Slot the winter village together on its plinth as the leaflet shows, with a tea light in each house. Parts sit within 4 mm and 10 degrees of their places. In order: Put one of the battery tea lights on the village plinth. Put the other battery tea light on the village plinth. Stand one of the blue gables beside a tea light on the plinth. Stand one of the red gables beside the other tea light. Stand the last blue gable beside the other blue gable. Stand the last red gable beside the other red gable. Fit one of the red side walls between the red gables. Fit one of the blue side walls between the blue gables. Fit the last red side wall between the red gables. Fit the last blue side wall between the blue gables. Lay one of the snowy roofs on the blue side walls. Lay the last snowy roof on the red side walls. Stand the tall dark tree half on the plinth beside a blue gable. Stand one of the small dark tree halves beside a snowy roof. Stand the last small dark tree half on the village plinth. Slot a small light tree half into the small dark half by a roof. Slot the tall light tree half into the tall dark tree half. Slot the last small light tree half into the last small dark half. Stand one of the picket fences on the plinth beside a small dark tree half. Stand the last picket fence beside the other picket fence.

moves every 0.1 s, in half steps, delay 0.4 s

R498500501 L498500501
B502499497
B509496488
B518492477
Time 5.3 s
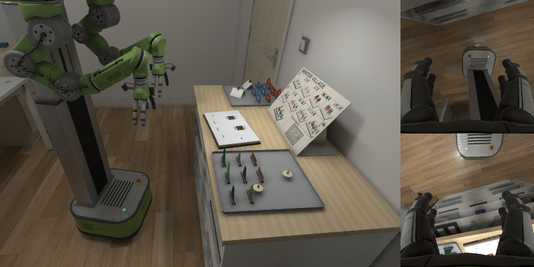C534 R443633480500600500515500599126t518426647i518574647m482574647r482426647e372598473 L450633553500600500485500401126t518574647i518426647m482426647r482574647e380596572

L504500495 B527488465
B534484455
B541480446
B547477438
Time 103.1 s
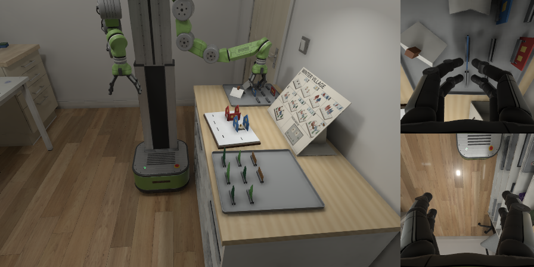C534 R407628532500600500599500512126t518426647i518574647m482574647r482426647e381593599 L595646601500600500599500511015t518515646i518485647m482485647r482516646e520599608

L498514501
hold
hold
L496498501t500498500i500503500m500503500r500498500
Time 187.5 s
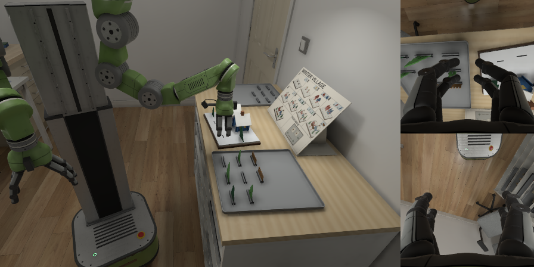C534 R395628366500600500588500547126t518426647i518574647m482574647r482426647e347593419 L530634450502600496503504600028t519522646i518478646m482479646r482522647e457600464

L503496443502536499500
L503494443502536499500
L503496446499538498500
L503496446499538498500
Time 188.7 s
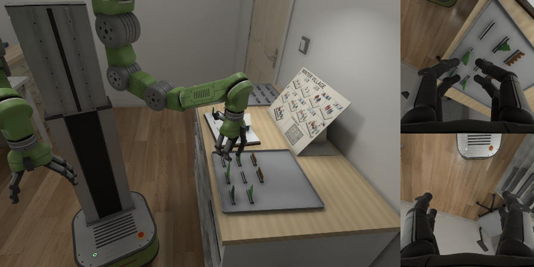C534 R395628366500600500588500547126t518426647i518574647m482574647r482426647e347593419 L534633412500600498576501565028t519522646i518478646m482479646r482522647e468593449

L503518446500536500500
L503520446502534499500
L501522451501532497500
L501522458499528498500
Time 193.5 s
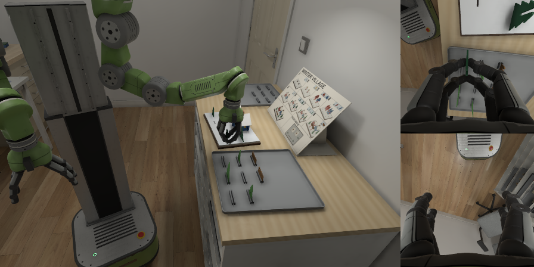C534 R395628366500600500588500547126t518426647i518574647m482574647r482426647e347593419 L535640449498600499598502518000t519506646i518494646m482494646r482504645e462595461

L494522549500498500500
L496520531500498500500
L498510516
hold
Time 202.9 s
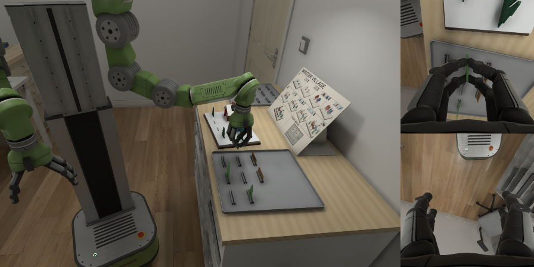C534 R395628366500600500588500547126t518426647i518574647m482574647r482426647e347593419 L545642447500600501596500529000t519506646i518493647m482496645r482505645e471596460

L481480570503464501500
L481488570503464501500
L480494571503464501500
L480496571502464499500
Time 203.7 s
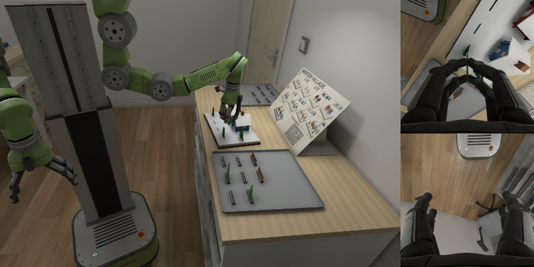C534 R395628366500600500588500547126t518426647i518574647m482574647r482426647e347593419 L538633477499600503566499575000t519506646i518493647m482496645r482505645e465594470

L480496568502464499500
L480496568503464501500
L481496570503464501500
L481498570503464498500
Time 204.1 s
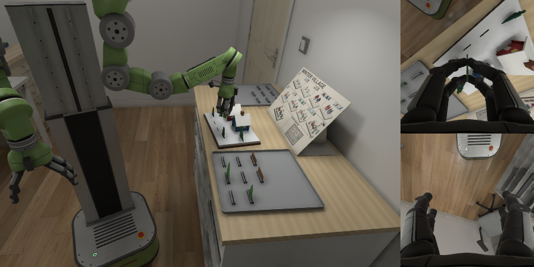C534 R395628366500600500588500547126t518426647i518574647m482574647r482426647e347593419 L534633490499600503546498589000t519506646i518493647m482496645r482505645e463594474

L480500568503464498500
L481502565503464498500
L482506560502468499500
L484510551502474499500
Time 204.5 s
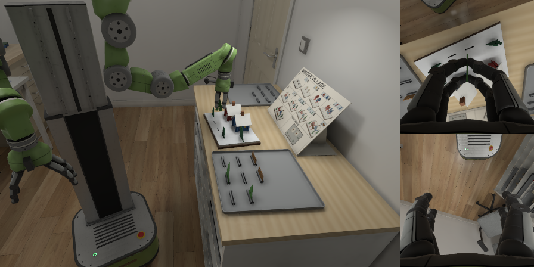C534 R395628366500600500588500547126t518426647i518574647m482574647r482426647e347593419 L530633508498600504517496599000t519506646i518493647m482496645r482505645e463595479

L488514537502482499500
L492514524502488499500
L496508512502492499500
L497502502
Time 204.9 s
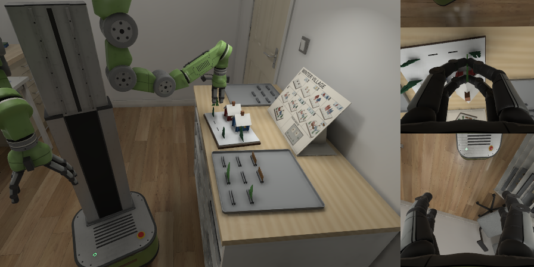C534 R395628366500600500588500547126t518426647i518574647m482574647r482426647e347593419 L527634522498600505490495599000t519506646i518493647m482496645r482505645e464596484

hold
Lt499476486
hold
hold
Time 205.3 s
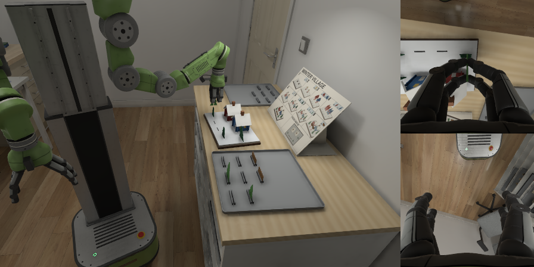C534 R395628366500600500588500547126t518426647i518574647m482574647r482426647e347593419 L525636528498600506480494598000t519506646i518493647m482496645r482505645e464598487

hold
hold
hold
L496514501496500498500
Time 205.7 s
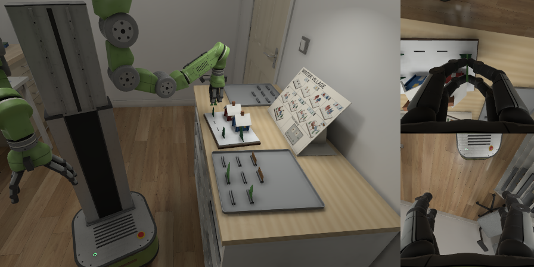C534 R395628366500600500588500547126t518426647i518574647m482574647r482426647e347593419 L525636528498600506479494598000t518506646i518493647m482496645r482505645e464599486

L497530502489500495500
L497538502
L498534501
L497526499
L497518499
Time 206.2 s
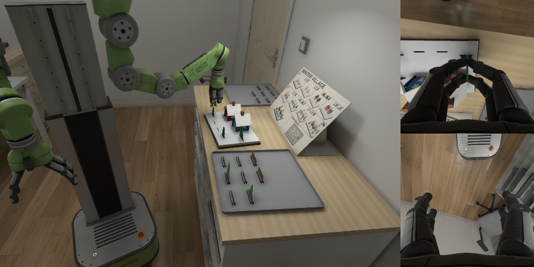C534 R395628366500600500588500547126t518426647i518574647m482574647r482426647e347593419 L525639528499600504479496598000t518506646i518493647m482496645r482505645e464599487

L497524499
L497532499
L498528501
L498516501
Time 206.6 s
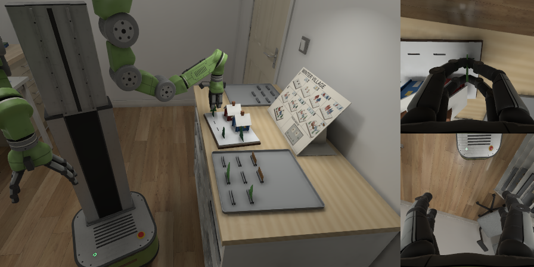C534 R395628366500600500588500547126t518426647i518574647m482574647r482426647e347593419 L525646528500600501479499598000t518506646i518493647m482496645r482505645e463603487

hold
L497500499
hold
hold
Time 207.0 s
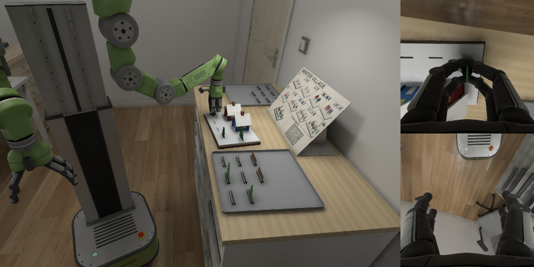C534 R395628366500600500588500547126t518426647i518574647m482574647r482426647e347593419 L525651528500600501479499598000t518506646i518493647m482496645r482505645e462606487

Lt500488494i500520489m500517491r500483491
Lt501500500i500501500m500501500r500499500
Lt500501500i500499500m500499500r500501500
Lt500501500i500499500m500499500r500501500
Lt500502499i500498499m500499499r500501499
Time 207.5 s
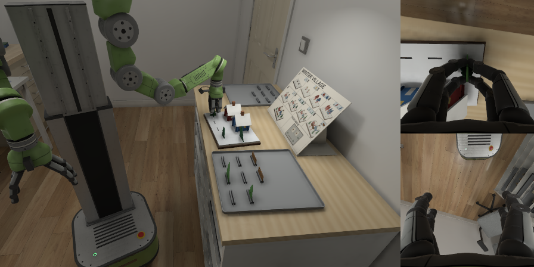C534 R395628366500600500588500547126t518426647i518574647m482574647r482426647e347593419 L525652528500600501479499598000t518506646i518493647m482496645r482505645e462607486

Lt500502499i500498499m500498499r500502499
Lt500509500i500491499m500492500r500508500
Lt500513500i500487500m500486501r500514501
Lm500487501r500512501
Lt500506500r500508501
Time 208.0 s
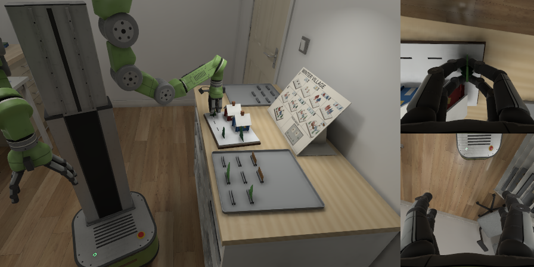C534 R395628366500600500588500547126t518426647i518574647m482574647r482426647e347593419 L525652528500600501479499598002t519508647i518491647m482493646r482508646e462607486

hold
Lm500498500
hold
L497496499
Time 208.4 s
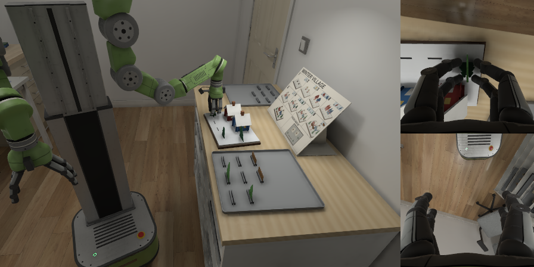C534 R395628366500600500588500547126t518426647i518574647m482574647r482426647e347593419 L525652528500600501479499598020t519518646i518482646m482485646r482516646e462607486

L497482499
L499462498
L499438496500502500500
L499418491500504500500
L501424468500514500500
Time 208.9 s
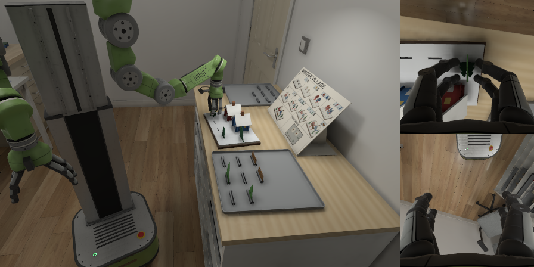C534 R395628366500600500588500547126t518426647i518574647m482574647r482426647e347593419 L525652528500600501479499598029t519522646i518478647m482478646r482521646e462607486

L504456437498526501500
L506482417498534501500
L506494410500536500500
L504496411500536500500
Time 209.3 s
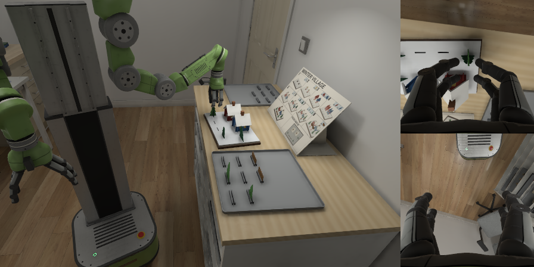C534 R395628366500600500588500547126t518426647i518574647m482574647r482426647e347593419 L525638526501600502482498598029t519522646i518478647m482478646r482522646e463601487

L505498413498536501500
L505498413498538501500
L505498413498538501500
L505498413498536501500
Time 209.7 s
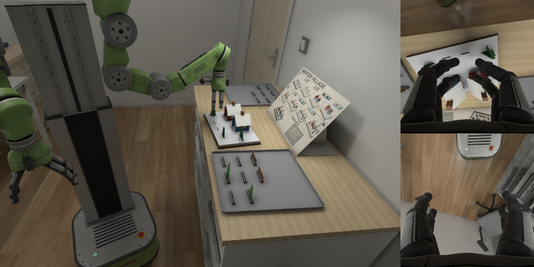C534 R395628366500600500588500547126t518426647i518574647m482574647r482426647e347593419 L527634509501600502507498600029t519522646i518478647m482478646r482522646e460598480

L504498411498536501500
L505498413499536498500
L505496413499536498500
L505498413498536501500
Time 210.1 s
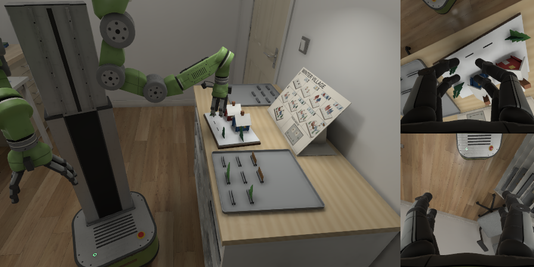C534 R395628366500600500588500547126t518426647i518574647m482574647r482426647e347593419 L528634489500600502534498594029t519522646i518478647m482478646r482522646e457597474

L505498413498536501500
L505496413497536499500
L505498413497536499500
L504498416498536501500
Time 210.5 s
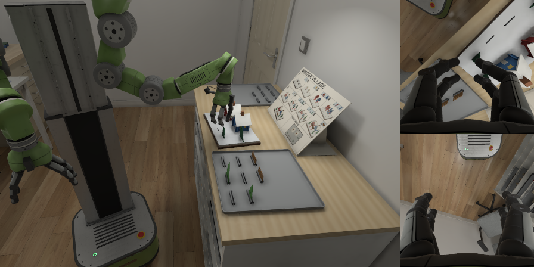C534 R395628366500600500588500547126t518426647i518574647m482574647r482426647e347593419 L530633470501600502559498581029t519522646i518478647m482478646r482522646e457597468

L503496414498536501500
L505496413499536498500
L505496413499536498500
L504496416497536499500
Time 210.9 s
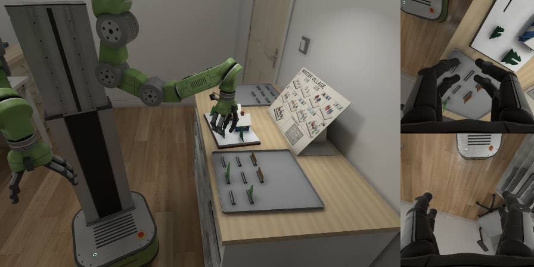C534 R395628366500600500588500547126t518426647i518574647m482574647r482426647e347593419 L531633451500600501578499562029t519522646i518478647m482478646r482522646e459596463

L504496416497536499500
L505500420498534501500
L504502430500530500500
L501506444497524499500
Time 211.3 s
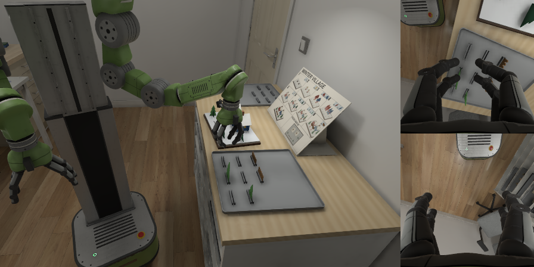C534 R395628366500600500588500547126t518426647i518574647m482574647r482426647e347593419 L532633431500600501592499538029t519522646i518478647m482478646r482522646e463595457

L499508462497516499500
L498506479499510498500
L498502494499504498500
hold
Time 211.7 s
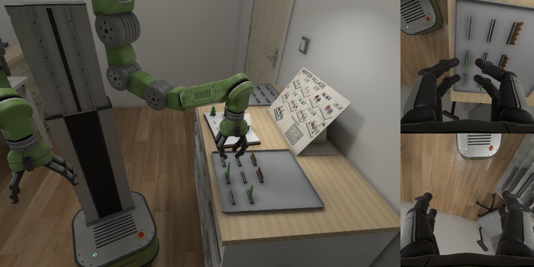C534 R395628366500600500588500547126t518426647i518574647m482574647r482426647e347593419 L534634415500600501599500515029t519522646i518478647m482478646r482522646e468593449

L498498501
hold
L498510501t500496500i500505500m500504500r500495500
L497532499
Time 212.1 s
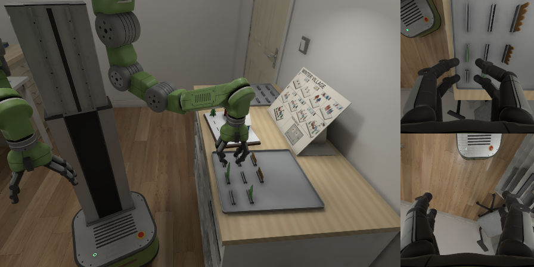C534 R395628366500600500588500547126t518426647i518574647m482574647r482426647e346593419 L534635411500600500600500509029t519522646i518478647m482478646r482522646e469593447

L497552499t500496500i500505500m500504500
L498562501t500496500i500505500m500504500r500495500
L498558501t500496500i500505500m500504500r500495500
L498544501t500496500i500505500m500504500r500495500
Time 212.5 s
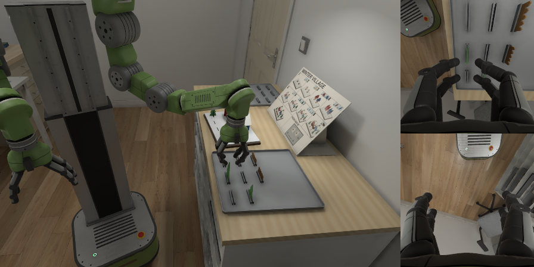C534 R395628366500600500588500547126t518426647i518574647m482574647r482426647e347593419 L534637411500600500600500509025t519520646i518479647m482479646r482520647e469594447

L497526502t500496500i500505500m500504500r500495500
Lt500496500i500505500m500504500r500495500
Lt500496500i500505500m500504500r500495500
Lt500496500i500505500m500505500r500495500
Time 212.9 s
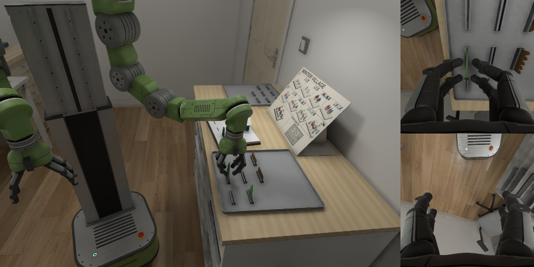C534 R395628366500600500588500547126t518426647i518574647m482574647r482426647e347593419 L534650410500600500600500509014t519515646i518485647m482484646r482514647e468600447

Lt500496500i500505500m500505500r500495500
Lt500496500i500505500m500505500r500496500
Lt500501500i500501500m500505500
Lt500496498i500508496m500506497r500493497
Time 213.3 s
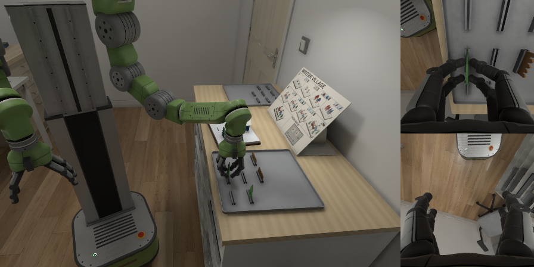C534 R395628366500600500588500547126t518426647i518574647m482574647r482426647e347593419 L534652411500600500600500509004t519510646i518491647m482488646r482509647e467602448

L498500501t500486492i500522487m500519489r500479488
L498492501t500476486i500533478m500530479r500468478
L498480501t500475485i500534476m500533477r500466475
L499466506500502500500t500476486i500534477m500532478r500467476
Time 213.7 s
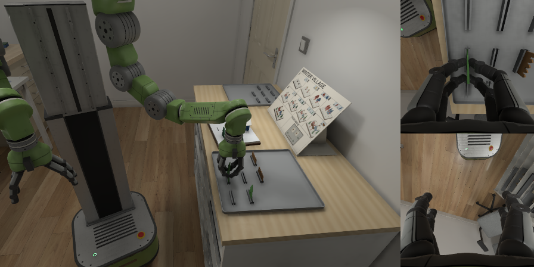C534 R395628366500600500588500547126t518426647i518574647m482574647r482426647e347593419 L534652411500600500600500509001t519509647i518492648m482492647r482506647e467602448

L500454512500506500500r500467477
L505454526500516500500
L511464543500528500500
L515472555500534500500
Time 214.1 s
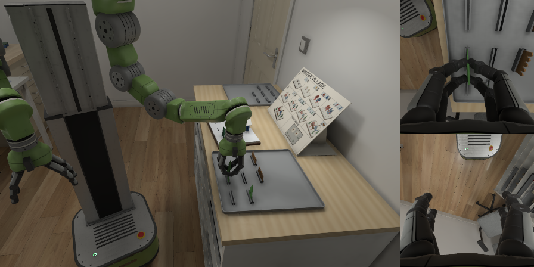C534 R395628366500600500588500547126t518426647i518574647m482574647r482426647e347593419 L534650411500600500600500509000t519507645i518494646m482494645r482504646e468601448

L516476557500536500500
L514480558500536500500
L517480558500538500500
L517482558500538500500
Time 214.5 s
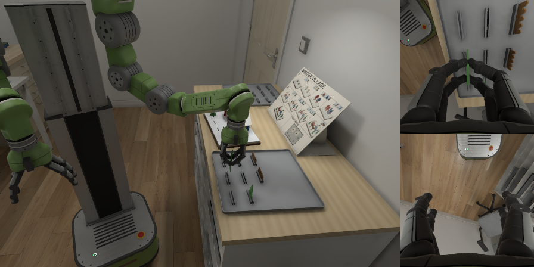C534 R395628366500600500588500547126t518426647i518574647m482574647r482426647e347593419 L536641417500600500600500493000t519507645i518494646m482494645r482504646e468597449

L516480557502538499500
L514480558502536499500
L515480559499536498500
L515480559499538498500
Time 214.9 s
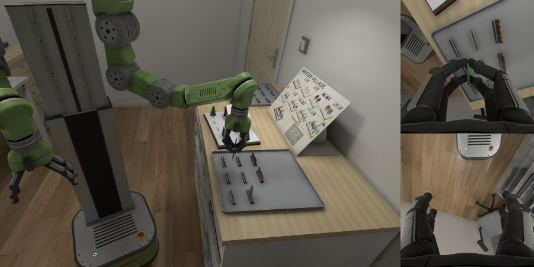C534 R395628366500600500588500547126t518426647i518574647m482574647r482426647e347593419 L540637430500600499594500466000t519507645i518494646m482494645r482504646e469594454

L514478558502538499500
L514478558502536499500
L516480557500538500500
L516482557500538500500
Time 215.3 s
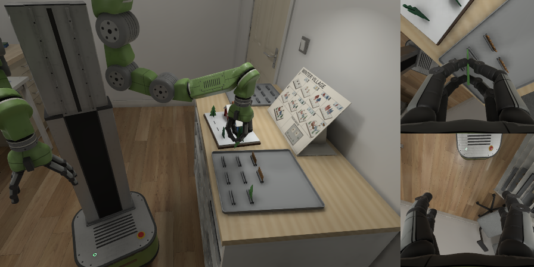C534 R395628366500600500588500547126t518426647i518574647m482574647r482426647e347593419 L544633442500600499581499442000t519507645i518494646m482494645r482504646e471590458

L517480558501536497500
L514482558501536497500
L514484558502536499500
L514492553502534499500
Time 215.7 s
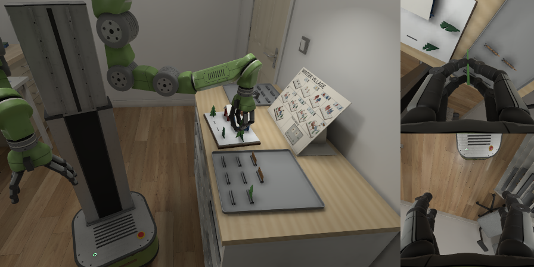C534 R395628366500600500588500547126t518426647i518574647m482574647r482426647e347593419 L548629455500600499561499421000t519507645i518495646m482494645r482504646e473585463

L512500547500530500500
L508508538500524500500
L506510527501518497500
L501508516501510497500
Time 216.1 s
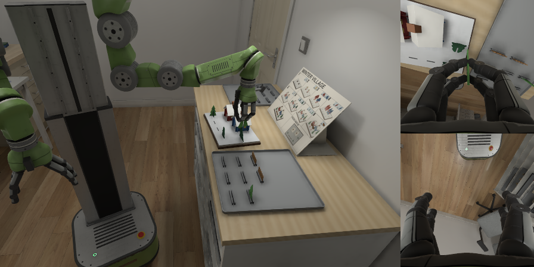C534 R395628366500600500588500547126t518426647i518574647m482574647r482426647e347593419 L552626467500600499538499407000t519507645i518495646m482494645r482504646e476580467

L497502507500504500500
hold
hold
hold
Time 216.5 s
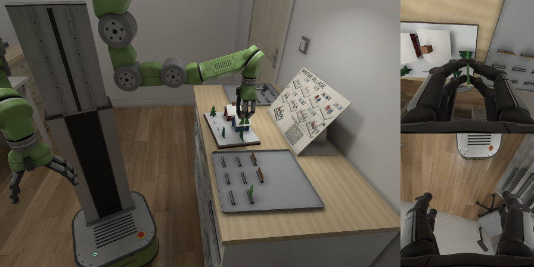C534 R395628366500600500588500547126t518426647i518574647m482574647r482426647e347593419 L554628475501600499522499402000t519507645i518495646m482494645r482504646e478579470

L493518500500500500500
L489538498
L490548499
L496544501500500500500
L497532499498500501500
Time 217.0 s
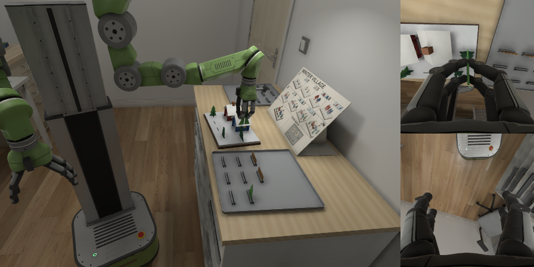C534 R395628366500600500588500547126t518426647i518574647m482574647r482426647e347593419 L554628475500600499521499402000t519507645i518495646m482494645r482504646e478579470

L497516499
L498508501
L499506503
hold
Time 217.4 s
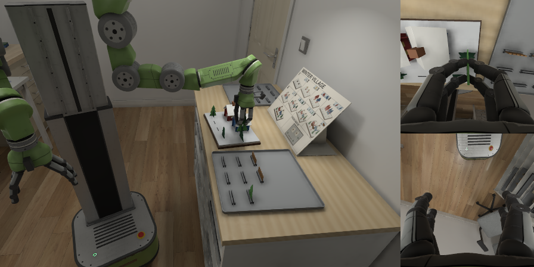C534 R395628366500600500588500547126t518426647i518574647m482574647r482426647e347593419 L553638475500600499521499402000t519507645i518495646m482494645r482504646e477584470

hold
hold
hold
L500516500
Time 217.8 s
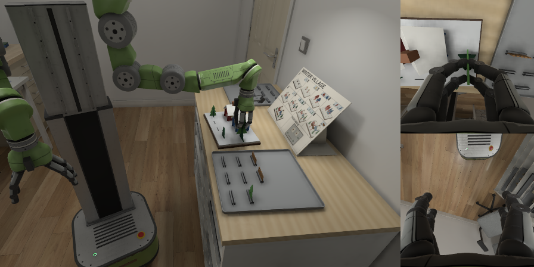C534 R395628366500600500588500547126t518426647i518574647m482574647r482426647e347593419 L553641474499600498521498402000t519507645i518495646m482494645r482504646e477585470

L503532501
L503528501
L501518502
L498512501i500533478
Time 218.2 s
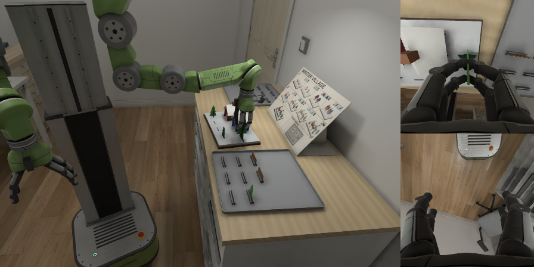C534 R395628366500600500588500547126t518426647i518574647m482574647r482426647e347593419 L553641475499600498521498402000t519507645i518495646m482494645r482504646e477586470

L497508502
hold
hold
L497498499
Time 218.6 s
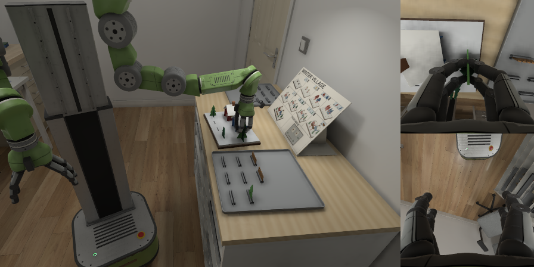C534 R395628366500600500588500547126t518426647i518574647m482574647r482426647e347593419 L554647475499600498521498402000t519507645i518495646m482494645r482504646e478588470

hold
Lt500482490i500526485m500525485r500474484
Lt500494497i500510496m500509496r500490496
Lt500501500i500499500m500499500r500501500
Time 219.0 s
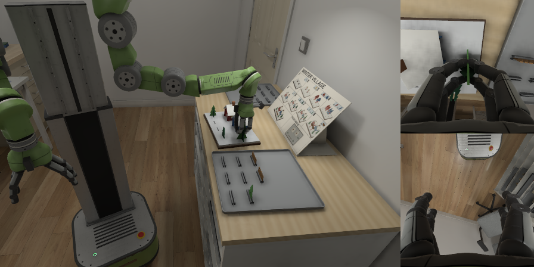C534 R395628366500600500588500547126t518426647i518574647m482574647r482426647e347593419 L554648475499600498521498402000t519507645i518494646m482494645r482504646e478589471

Lt500501500i500499500m500499500r500501500
Lt500501500i500498500m500499500r500502500
Lt500502499i500498499m500499499r500502499
Lt500506500i500493500m500495500r500506500
Lt500513500i500486500m500488500r500513500
Lt500511501m500488501r500514501
